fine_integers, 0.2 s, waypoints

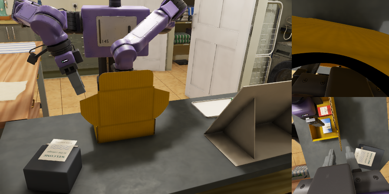R 634 -167 224, -2 31 -95, 99 12 2, 30. L 546 -16 103, 1 0 -100, 11 -99 0, 89. Base. Camera 1360 -107 521, -89 19 -42, 20 98 3
63447,-16681,22363,-19179,-21733,-3344,2983,54630,-1644,10254,31328,1689,129,8900,0,0,0

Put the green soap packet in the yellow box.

63480,-16589,22378,-19191,-21741,-3328,2983,52664,6956,10937,31372,1707,0,8900,-10,0,2
